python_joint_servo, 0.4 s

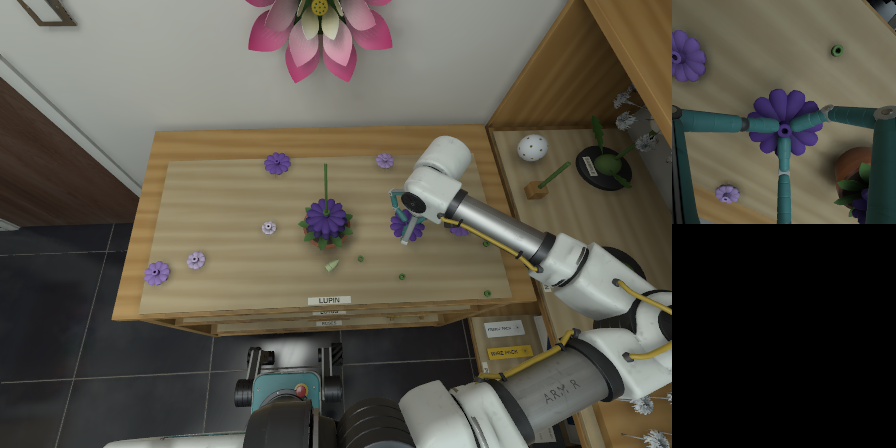R joints 122 74 -118 126 92 -82 -45, 493 -360 832, 1 0 -100, -11 99 0, 13, tips 0 -13 167, 12 7 167, -10 6 167. Torso joints 243. Base. Camera 175 -148 1587, 40 -3 -91, -4 -100 2
arm.servo_j([2.132, 1.295, -2.058, 2.207, 1.605, -1.439, -0.794])
arm.gripper.move(0.013)
arm.move_thumb(0.000, -0.013, 0.167)
arm.move_index(0.012, 0.007, 0.167)
arm.move_middle(-0.010, 0.006, 0.167)
torso.move(0.243)
base.move(0.000, 0.000, 0.000)

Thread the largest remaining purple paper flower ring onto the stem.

arm.servo_j([2.353, 1.209, -1.958, 2.165, 1.868, -1.634, -0.756])
arm.gripper.move(0.000)
arm.move_thumb(0.000, -0.011, 0.167)
arm.move_index(0.009, 0.005, 0.166)
arm.move_middle(-0.009, 0.005, 0.166)
